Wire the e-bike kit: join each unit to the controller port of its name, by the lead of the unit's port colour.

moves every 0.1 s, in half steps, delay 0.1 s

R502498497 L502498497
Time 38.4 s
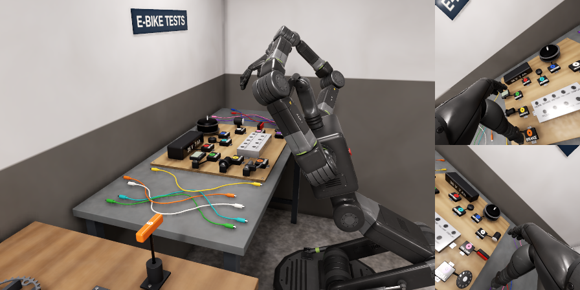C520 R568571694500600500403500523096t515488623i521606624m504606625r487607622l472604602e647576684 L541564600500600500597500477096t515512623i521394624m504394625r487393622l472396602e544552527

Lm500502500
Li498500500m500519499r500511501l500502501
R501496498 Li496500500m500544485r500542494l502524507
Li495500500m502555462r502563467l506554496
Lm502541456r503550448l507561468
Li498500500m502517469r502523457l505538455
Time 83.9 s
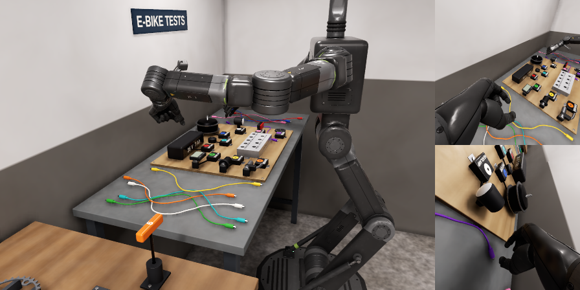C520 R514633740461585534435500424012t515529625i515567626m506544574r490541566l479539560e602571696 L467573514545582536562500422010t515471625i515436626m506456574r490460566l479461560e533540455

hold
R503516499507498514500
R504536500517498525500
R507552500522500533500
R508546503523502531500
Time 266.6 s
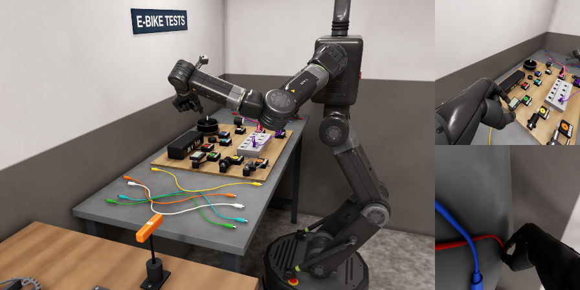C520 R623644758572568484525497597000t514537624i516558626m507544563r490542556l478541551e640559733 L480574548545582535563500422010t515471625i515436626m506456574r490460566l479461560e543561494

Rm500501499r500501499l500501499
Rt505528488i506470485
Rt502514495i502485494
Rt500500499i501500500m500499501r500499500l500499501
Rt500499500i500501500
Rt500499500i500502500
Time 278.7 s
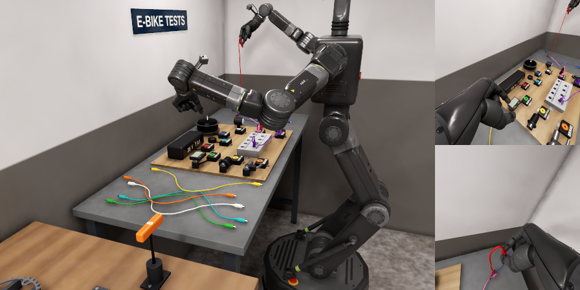C520 R537526772466591478446500584002t515534624i516556625m507545562r490543556l478542551e624529735 L480574548545582535563499422010t515471625i515436626m506456574r490460566l479461560e543561494

R537438498496474507500
R539438494497472505500t504518494i503483493
R540438493497468505500t504516494i503485494
R540440490497466505500t503514495i502486495
R539442487495464504500
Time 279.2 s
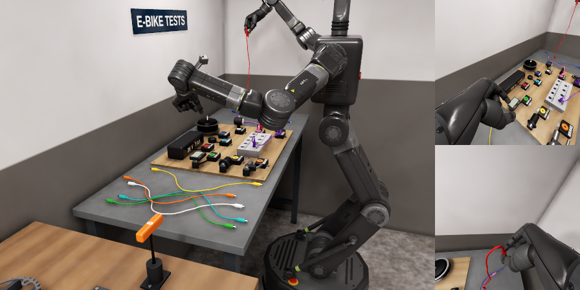C520 R546512771468589467428500569002t515535624i517556626m507545562r490543556l478542551e622522734 L480574548545582535563499422010t515471625i515436626m506456574r490460566l479461560e543561494

R540442485495462504500
R540446485493464503500
R531456489496472502500
R523470491497482501500
R510484495500490500500
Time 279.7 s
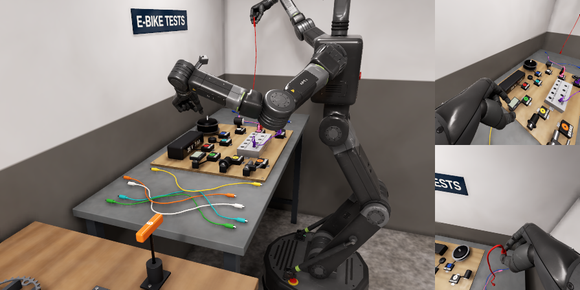C520 R554500768476587456412500547002t515534624i516557626m507545562r490543556l478542551e617509730 L480574548545582535563499422010t515471625i515436626m506456574r490460566l479461560e543561494

R507494497
hold
hold
hold
hold
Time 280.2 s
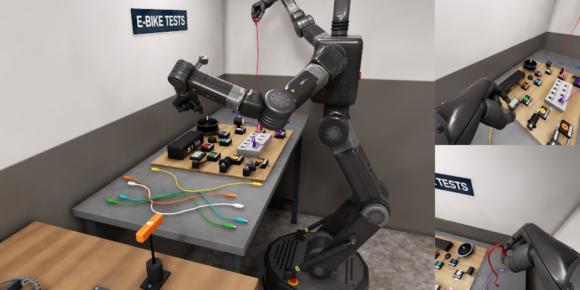C520 R555499767478587455410500544002t515534624i516557626m507545562r490543556l478542551e617508729 L480574548545582535563499422010t515471625i515436626m506456574r490460566l479461560e543561494

hold
hold
hold
hold
hold
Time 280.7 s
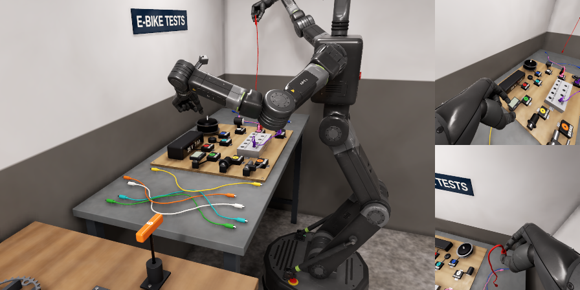C520 R555499767478587455410500544002t515534624i516557626m507545562r490543556l478542551e617508729 L480574548545582535563499422010t515471625i515436626m506456574r490460566l479461560e543561494

hold
hold
hold
hold
hold
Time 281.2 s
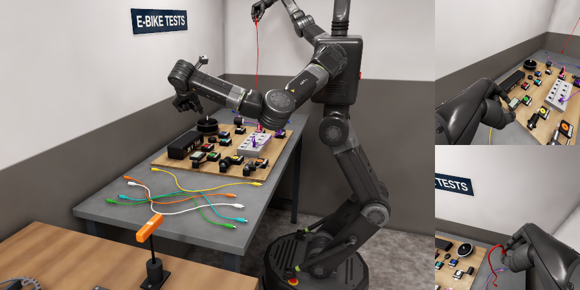C520 R555499767478587455410500544002t515534624i516557626m507545562r490543556l478542551e617508729 L480574548545582535563499422010t515471625i515436626m506456574r490460566l479461560e543561494

hold
hold
hold
Rt501514496
hold
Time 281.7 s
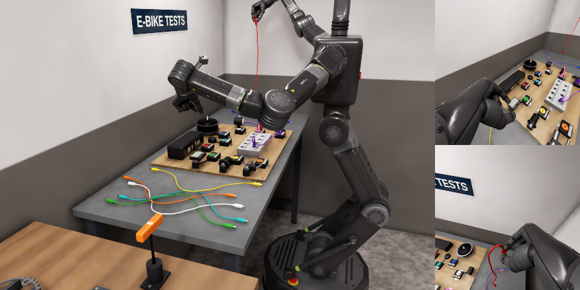C520 R555499767478587455410500544002t515534624i516557626m507545562r490543556l478542551e617508729 L480574548545582535563499422010t515471625i515436626m506456574r490460566l479461560e543561494

hold
hold
hold
hold
R504498498
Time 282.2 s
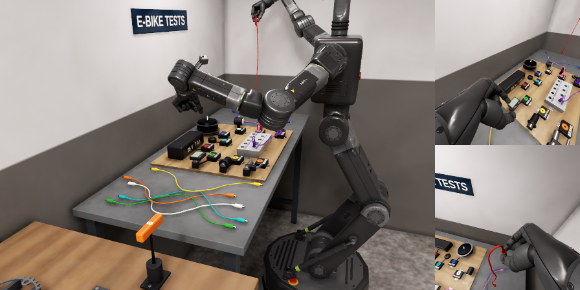C520 R555499767478587455410500544002t514534624i516557626m507545562r490543556l478542551e617508729 L480574548545582535563499422010t515471625i515436626m506456574r490460566l479461560e543561494

R516500486499494502500
R531504475497486501500
R544508464496476502500
R549512460494470501500
R551520457494462501500t503517494i503482492e532528513
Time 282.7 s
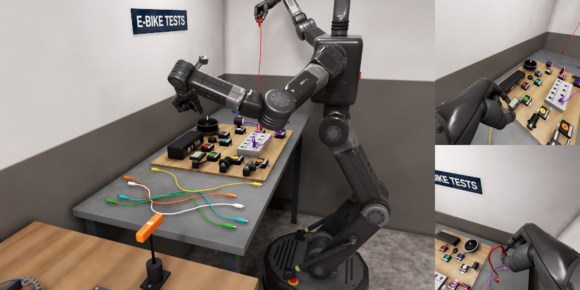C520 R562501761483586451405500532002t514534624i516557626m507545562r490543556l478542551e622514732 L480574548545582535563499422010t515471625i515436626m506456574r490460566l479461560e543561494

R552526453493458500500t503520493i504479491e545526512
R552536453492456502500t504523491i505476489e555526514
R550544451492456502500t504526489i505474487e559530512
R546552451493460500500t505529487i506472485e558538509
R540558449494468498500t505530486i506471484e562544507
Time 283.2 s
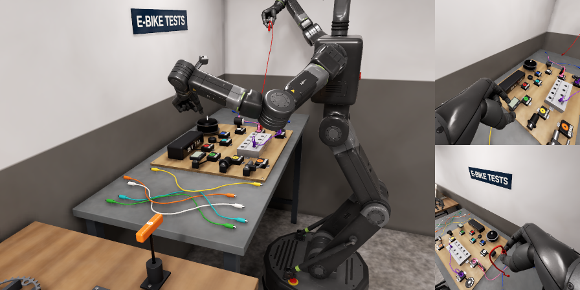C520 R575511749503583444400500495000t515535624i516556625m507545562r490543556l478542551e634522735 L480574548545582535563499422010t515471625i515436626m506456574r490460566l479461560e543561494

R532564447496480500500e573550504
R525568447t504529487
R516572446498496499500
R507574445500496500500
R494578444500494500500
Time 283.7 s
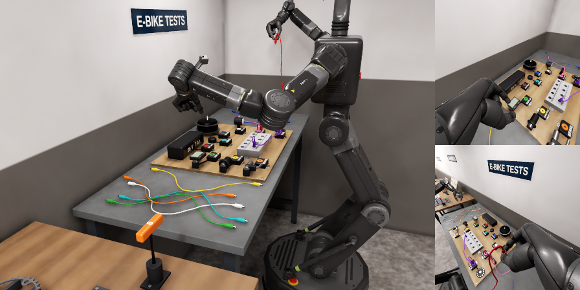C520 R580527737508582443401500487000t514535624i516556625m507545562r490543556l478542551e652531735 L481574548545582535563500422010t515471625i515436626m506456574r490460566l479461560e543561494

R485580443500490500500
R475578436500486500500
R470570428502484501500
R465560418501484503500
R464554412502484501500
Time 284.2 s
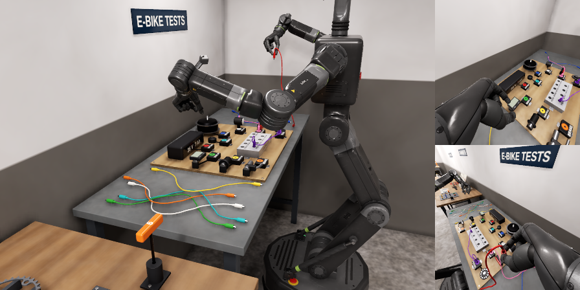C520 R574545721514582445403500476000t514535624i516556625m507545562r490543556l478542551e659534733 L480574548545582535563499422010t515471625i515436626m506456574r490460566l479461560e543561494

R461550409502484501500
R460550407502486501500
R460552407500486500500t505526489i505474487
R460550407500486500500t505528488i506472486
R461552409502486501500t505529487i506471485
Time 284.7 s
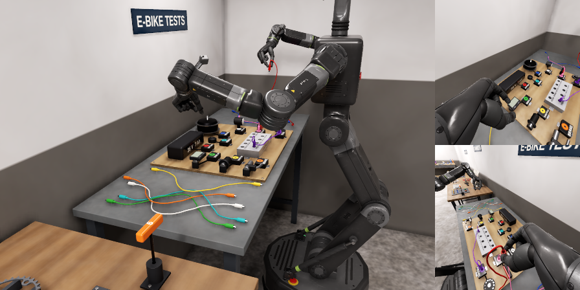C520 R565557699521583448407501464000t515535624i516556625m507545562r490543556l478542551e652536735 L480574548545582535563500422010t515471625i515436626m506456574r490460566l479461560e543561494

R461554409501486503500e451510509
R463556410501488503500
R462554411501488503500
R465556411502490501500
R464556412502490501500
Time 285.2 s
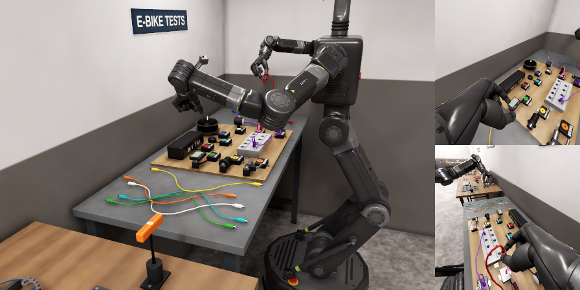C520 R555571677525584452411500454000t515535624i516556625m507545562r490543556l478542551e637540736 L480574548545582535563499422010t515471625i515436626m506456574r490460566l479461560e543561494

R463558410500490500500
R463556410500490500500
R465556411502490501500
R464556412501488503500e416528479
R464558412501488503500
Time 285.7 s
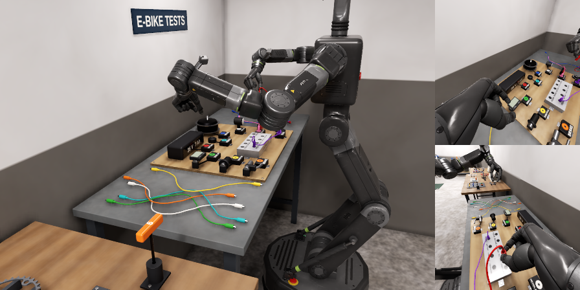C520 R546585655530584455416500446000t515535624i516556625m507545562r490543556l478542551e617548733 L480574548545582535563499422010t515471625i515436626m506456574r490460566l479461560e543561494

R464558412501490503500
R465560413502490501500
R467566419502492501500
R473578428500494500500
R479586441499496502500e452546457
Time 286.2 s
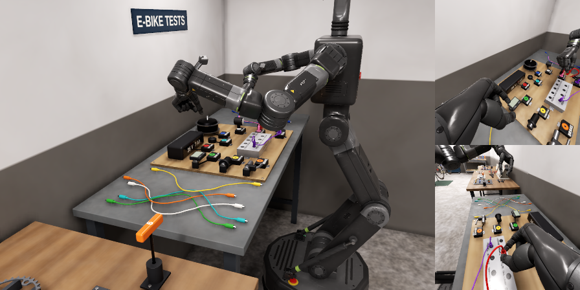C520 R537602635533584458421501439000t515535624i516556625m507545562r490543556l478542551e598557723 L480574548545582535563499422010t515471625i515436626m506456574r490460566l479461560e543561494

R485586457499496502500e466542464
R491578470
R493560481
R498542489
R499518497t505526489i506473487
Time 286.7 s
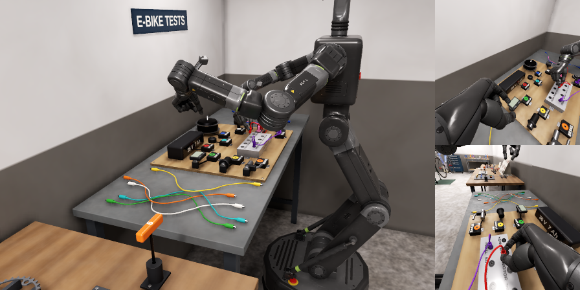C520 R534619627534584458422500437000t515535624i516556625m507545562r490543556l478542551e592566716 L480574548545582535563500422010t515471625i515436626m506456574r490460566l479461560e543561494

R503506499t504519493i504480491
R502498501t503513496i502486495
hold
hold
hold
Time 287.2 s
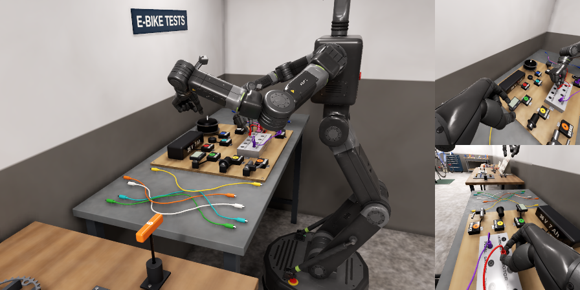C520 R534620627533584458422500438002t515534625i516556626m507545562r490543556l478542551e592567716 L480574548545582535563500422010t515471625i515436626m506456574r490460566l479461560e543561494

hold
hold
hold
hold
hold
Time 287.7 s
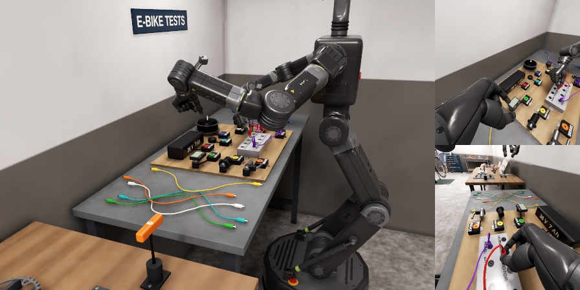C520 R534620627533584458422500438002t515534625i516556626m507545562r490543556l478542551e592567716 L480574548545582535563500422010t515471625i515436626m506456574r490460566l479461560e543561494

hold
hold
hold
hold
hold
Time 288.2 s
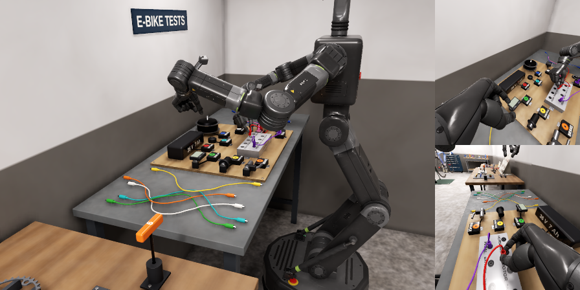C520 R534620627533584458422500438002t515534625i516556626m507545562r490543556l478542551e592567716 L480574548545582535563500422010t515471625i515436626m506456574r490460566l479461560e543561494

hold
hold
hold
hold
Rt501515495
